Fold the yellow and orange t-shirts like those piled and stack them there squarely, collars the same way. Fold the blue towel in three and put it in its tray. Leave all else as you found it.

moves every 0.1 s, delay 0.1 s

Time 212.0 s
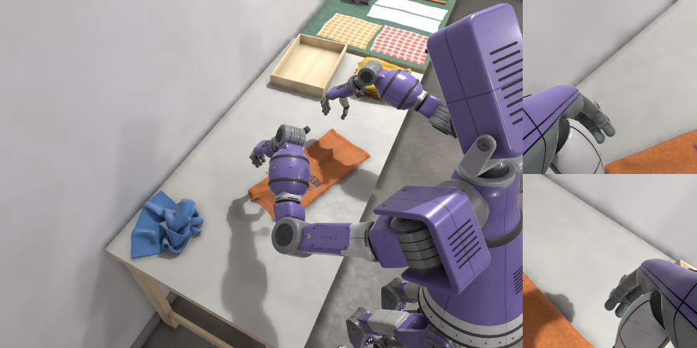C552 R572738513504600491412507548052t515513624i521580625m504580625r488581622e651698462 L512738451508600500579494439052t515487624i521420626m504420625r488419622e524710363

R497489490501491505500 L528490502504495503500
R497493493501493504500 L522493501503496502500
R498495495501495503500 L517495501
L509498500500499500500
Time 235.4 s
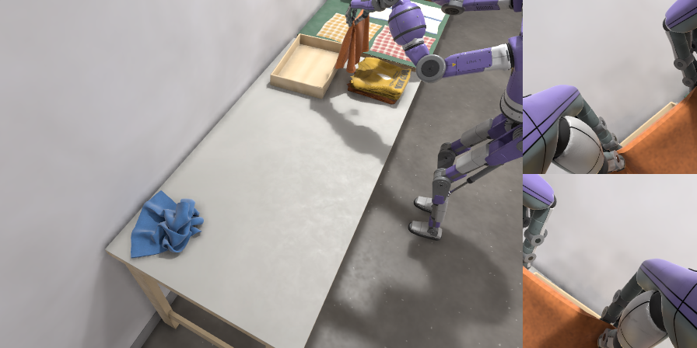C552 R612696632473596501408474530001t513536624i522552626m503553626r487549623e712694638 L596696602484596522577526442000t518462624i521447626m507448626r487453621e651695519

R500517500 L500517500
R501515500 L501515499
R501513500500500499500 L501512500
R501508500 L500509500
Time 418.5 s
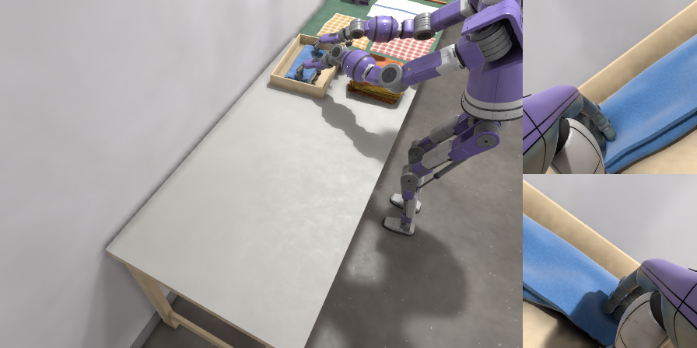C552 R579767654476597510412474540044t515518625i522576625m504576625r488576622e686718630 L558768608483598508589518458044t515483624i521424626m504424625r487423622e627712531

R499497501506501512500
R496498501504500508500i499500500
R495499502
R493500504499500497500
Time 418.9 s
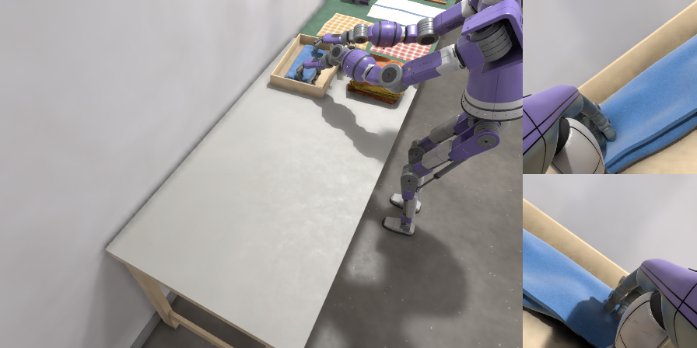C552 R578766655466593516416462538044t515518625i521576625m504576625r487576622e689721629 L558767608483598508589519458044t515482625i521424626m504424625r487423622e627712531

R493502503497500493500
R494503502495500490500
R496504502495500490500 Lt500501499
R497503501496500492500
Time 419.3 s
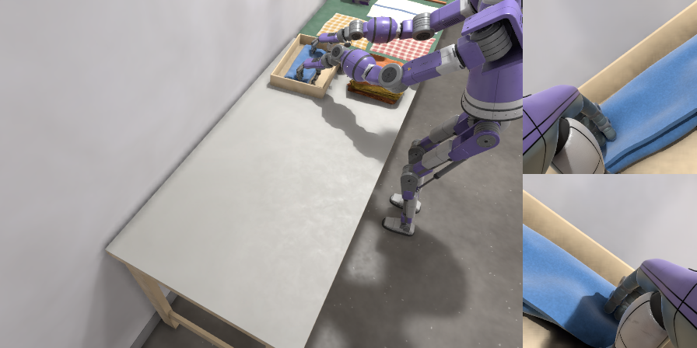C552 R576767656477597510412475540044t515518625i521576625m504576625r487576622e681715630 L558767608483598508589518458044t515483625i521424626m504424625r487423622e627712531

R499502501497500494500m500500501
R500502500499500496500
hold
R500502500
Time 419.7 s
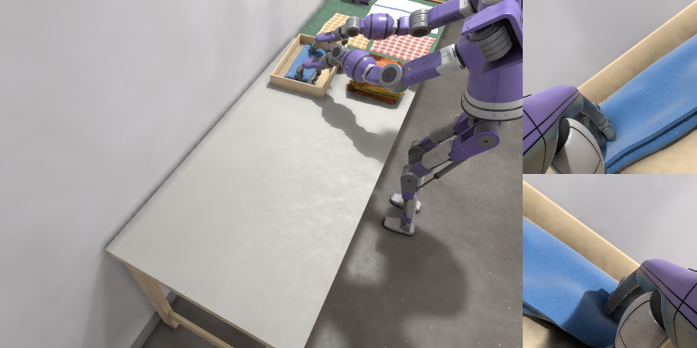C552 R576767656483598508411481541043t515518625i521576625m504576625r487576622e679713630 L558768608483598508589519458044t515483624i521424626m504424625r487423622e627712531

hold
Rt500504500i500497500m500497500r500497500 Lt500498501i500504500m500503500r500503500
Rt500506500i500495500m500495500r500495500 Lt500496501i500506500m500505500r500505500
Rm500495500r500495500 Lt500495500m500505500r500505500
Rt500505500i500495500m500495500r500495500 Lt500494500i500506500m500505500r500505500
Rt500505500i500495500m500494500r500495500 Lt500494500i500506500m500505500r500505500
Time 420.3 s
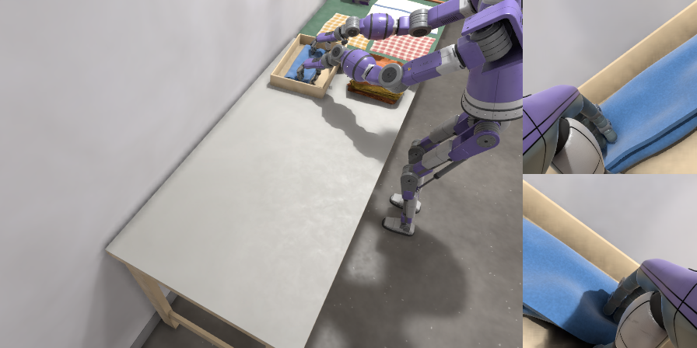C552 R576767656483598508411481541035t515523625i521573625m504572626r487572622e678712630 L558768608483598508589518458036t515479625i521429626m504428625r488428622e627712531

Rt500506500i500495500m500494500r500495500 Li500506500m500505500r500505500
Rt500506500i500494500m500494500r500495500 Lt500495500i500507500m500505500r500505500
Rt499506500i500494500m500494500r500495500 Lt500494500i500507500m500505500r500505500
Rt500505500i500494500m500494500r500495500 Lt500494500i500508500m500505500r500505500
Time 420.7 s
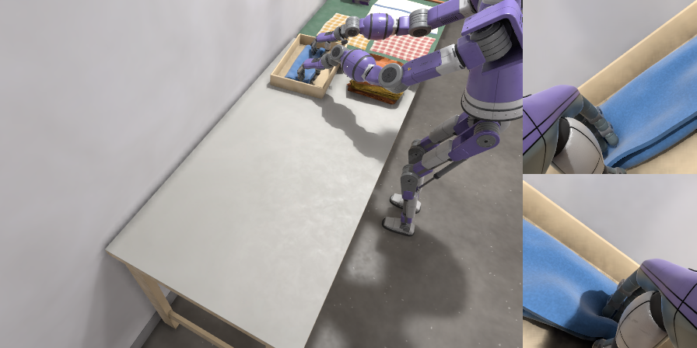C552 R575767656483598508411481541023t515529625i521568626m504566626r487566622e678712630 L558768608483598508589519458025t515474625i521435626m504434626r487434622e627712531

Rt500506499i500493499m500493499r500495500 Lt500494500i500509499m500506500r500506500
Rt500506499i500493499m500493499r500495500 Lt500493500i500510499m500506500r500506500
Rt500506499i500493499m500493499r500494500 Lt499493499i500510498m500506499r500506500
Rm500494500r500494500 Lt499492499i500509499m500507499r500506500
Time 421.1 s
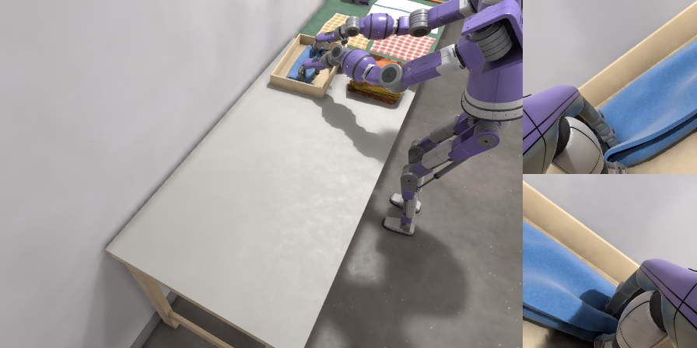C552 R575767656483598508411481541013t515533625i521563626m504561626r487560622e678712630 L558767608483598508589519458013t516468625i521442627m504439626r487440622e627712531

Rt500506500i500494500m500493500r500494500 Lt499492499i500509498m500507499r500506499
Rt500501500i500494500m501498499r500494500 Li499503499r500506499
Ri500493499r500494499 Lt499497499m500507499r500506500
Ri500491499r500493499 Lm500507499r500505500
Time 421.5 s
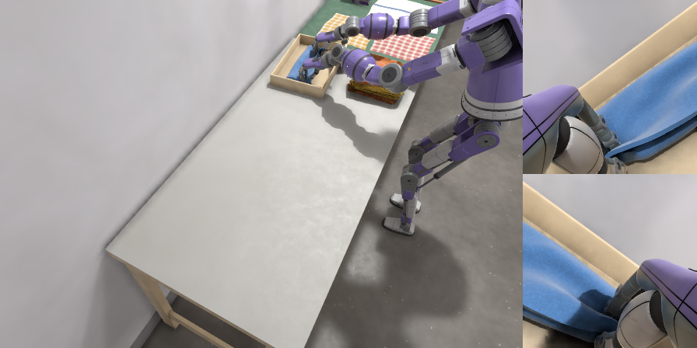C552 R575767656483598508411481541011t515533626i521559627m504559627r487554622e678712630 L558767608483598508589519458007t516466626i521445627m504443626r487447622e627712531

Rt500503499i500491499r500494499 Lt500486496i499510497m500504498r500505500
Rt502521493i499488495m500494497r501499500 Lt503469487i499519492m501508495
Rt504538483i499479489m500489495r501500499 Lt506455476i498527487m501512493
Rt507548472i498473484m500486493 Lt506453472i496528485m501512493
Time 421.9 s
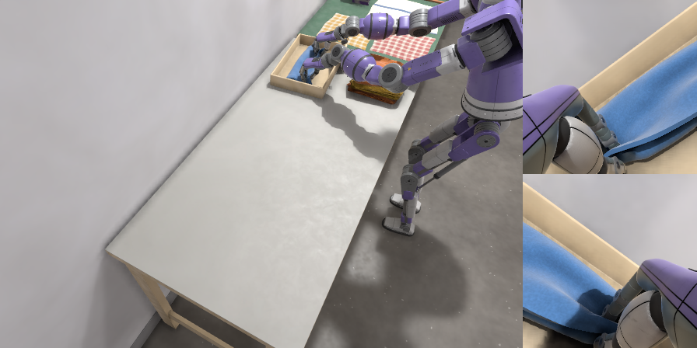C552 R575767656483598508411481541006t515535625i520555626m504557625r487550622e678712630 L558767608483598508589519458001t517463625i525448626m504447625r487451622e627712531

Rt507545474 Li493526486
Ri501473486r500499500 Li496528485m502511494
R500504501499500498500 L499503499499499498500
R500503501t507543474i498472486
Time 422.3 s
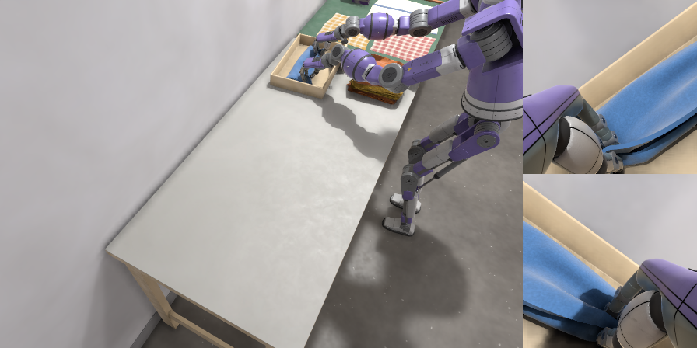C552 R576767656483598508411481541003t515538624i521556626m502556624r487551622e678712630 L558767608483598508589519458000t515461624i522446626m505448624r487452622e627712531

R500503501499501497500 L498502499499500497500
R500503501499501497500m503487494r500499500
R500503501499500498500 L499501499498500498500
R500502501499500498500 L499501499498500498500
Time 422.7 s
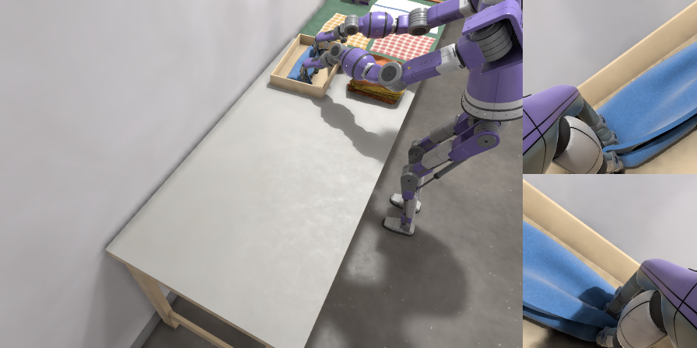C552 R575767656487599506410485541003t516538624i521556626m505556625r487550622e677711630 L558767608487599507590515458000t515461624i522447626m506448624r487452622e626711532

R500502501499500497500 L499501499498500497500
R500502500499500497500 L499501499
R500502500499500498500 L499501499499500498500
R500502500499500498500 L499501499499500498500
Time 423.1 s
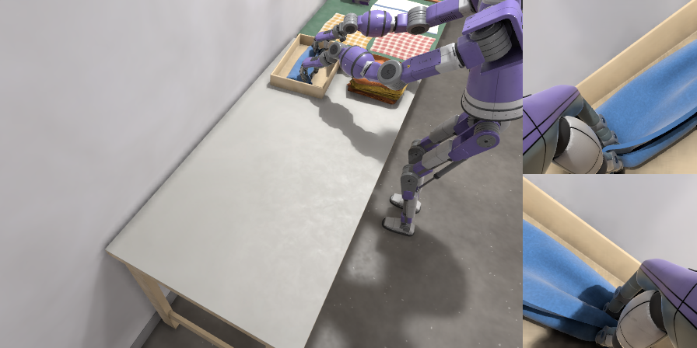C552 R575766656490599505410489541003t516538624i522556626m506556625r487550622e675709630 L558767608490599505590511458000t515461624i522447626m506448624r487452622e626710533

R500502500499500498500 L499501499499500498500
R500502500499500498500 L499500499499500498500
hold
R501502500499501499500 L499501499499499499500
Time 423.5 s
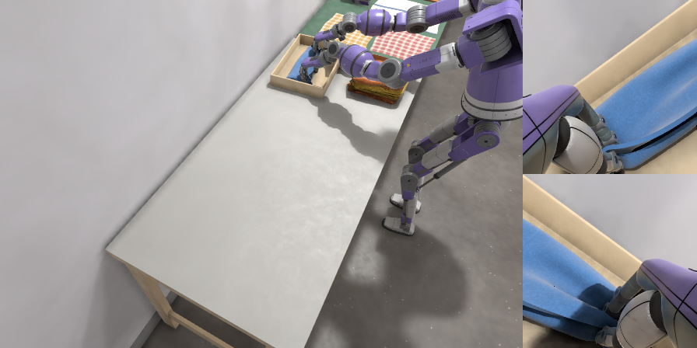C552 R575766656492600504409491541003t516538624i522556626m506556625r487550622e674708630 L558766608492600504590509458000t515461624i522447626m506448624r487452622e625709534

hold
hold
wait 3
R500500500 L500499500
R500497500 L500497500
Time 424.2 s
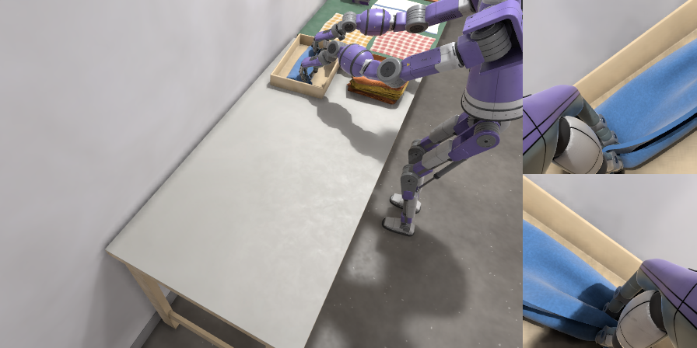C552 R575766656492600503410492542003t516538624i522556626m506556625r487550622e673708630 L558766608492600504591508459000t515461624i522447626m506448624r487452622e625708534

R501494501501500501500 L499493500500500501500
R501491501 L499490500
R500488500501500502500 L500488500501500502500
R499487500501500502500 L499487500501500502500
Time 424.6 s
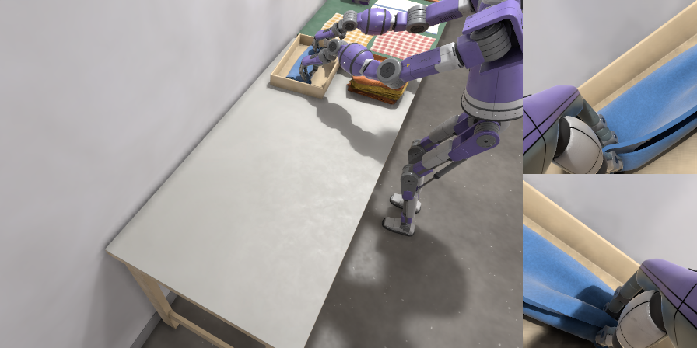C552 R575763656491600504410490542002t516538624i522556626m506556625r487550622e675709631 L557763608491600504591509459000t515461624i522447626m506448624r487452622e624709532

R500487500501500502500 L499487500501500503500
R499486501501500503500 L498486501502500504500
R499487501501500504500 L498487501502501503500
R498487501502500504500 L497487502501501503500
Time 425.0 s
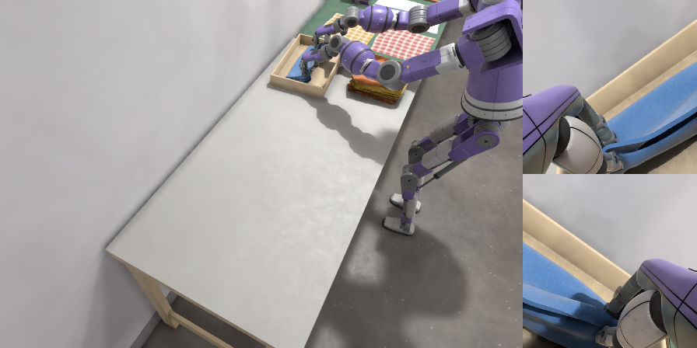C552 R575757656487599506410486541002t516538624i522556626m506556625r487550622e678710633 L557757608486599507590515459000t515461624i522447626m506448624r487452622e624709530

R498489501502500503500i497472485 L496488502501500503500
R498491501501500503500 L496490502501500503500
R498493501 L497492501501500503500
R499495501501500501500 L498495501
